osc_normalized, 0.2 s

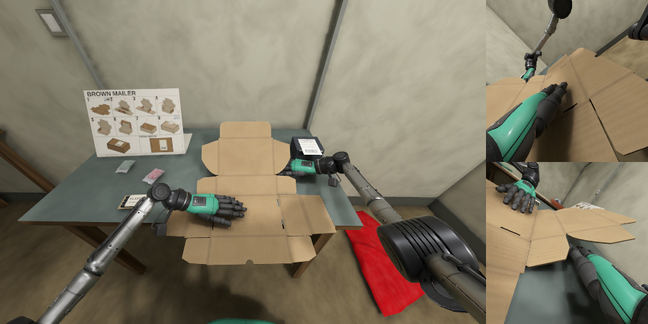R 628 -162 770, 7 36 -93, 33 87 36, 30, tips 58 103 74, 27 143 97, 5 153 102, -18 145 98, -39 122 87. L 431 112 765, 5 -22 -97, -15 96 -22, 30, tips 55 -104 75, 27 -143 97, 4 -155 100, -18 -144 98, -39 -121 88. Base. Camera 145 4 1297, 75 4 -66, 4 -100 -1

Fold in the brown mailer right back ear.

[-0.070, -0.265, 0.005, -0.087, -0.015, 0.000, 0.40, -0.012, 0.005, -0.001, 0.000, 0.000, 0.000, 0.000, 0.000, 0.000, 0.000, 0.000, 0.000, 0.000, 0.000, 0.000, 0.000, 0.000, 0.000, 0.000, 0.000, 0.000, 0.68, 0.000, 0.000, 0.000, 0.000, 0.000, 0.000, 0.000, 0.000, 0.000, 0.000, 0.000, 0.000, 0.000, 0.000, 0.000, 0.000, 0.000, 0.000]
